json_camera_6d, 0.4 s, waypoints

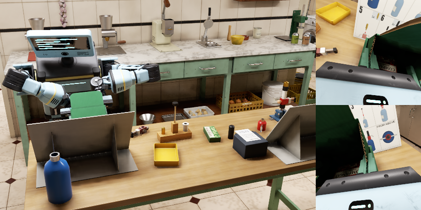R -415 97 1625, 26 55 -79, -97 13 -22, 3. L -264 66 1653, 28 82 -50, -93 10 -35, 3. Base. Camera 826, 0 -92 -39
{"right": {"position": [-0.415, 0.097, 1.625], "rotation": [0.017, -0.824, -0.566, -0.966, 0.132, -0.222], "gripper": 0.003}, "left": {"position": [-0.264, 0.066, 1.653], "rotation": [0.235, -0.564, -0.792, -0.931, 0.102, -0.350], "gripper": 0.003}, "base": [0.000, 0.000, 0.000]}

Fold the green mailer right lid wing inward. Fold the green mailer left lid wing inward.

{"right": {"position": [-0.413, 0.101, 1.628], "rotation": [0.033, -0.815, -0.579, -0.964, 0.126, -0.233], "gripper": 0.003}, "left": {"position": [-0.267, 0.066, 1.652], "rotation": [0.225, -0.552, -0.803, -0.935, 0.111, -0.338], "gripper": 0.026}, "base": [0.000, 0.000, 0.000]}
